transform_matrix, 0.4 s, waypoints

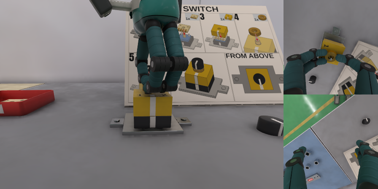R 489 -235 176, 0 0 -100, 0 100 0, 126, tips 0 -75 146, 12 74 147, -12 74 147. L 368 125 58, 0 0 -100, 72 70 0, 18, tips 0 20 129, 12 -16 131, -12 -16 131. Base. Camera 172 42 105, 86 44 -24, 45 -89 0
right matrix: -1.000 0.000 0.001 0.489 0.000 1.000 0.000 -0.235 -0.001 0.000 -1.000 0.176; gripper: 0.126; thumb: 0.000 -0.075 0.146; index: 0.012 0.074 0.147; middle: -0.012 0.074 0.147
left matrix: -0.695 0.719 0.002 0.368 0.719 0.695 -0.001 0.125 -0.002 0.001 -1.000 0.058; gripper: 0.018; thumb: 0.000 0.020 0.129; index: 0.012 -0.016 0.131; middle: -0.012 -0.016 0.131
base: 0.000 0.000 0.000

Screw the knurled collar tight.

right matrix: -1.000 0.000 0.001 0.489 0.000 1.000 0.000 -0.234 -0.001 0.000 -1.000 0.176
left matrix: 0.116 0.993 -0.002 0.368 0.993 -0.116 -0.004 0.125 -0.004 -0.001 -1.000 0.058; gripper: 0.003; thumb: 0.000 0.010 0.124; index: 0.012 -0.008 0.127; middle: -0.012 -0.008 0.128
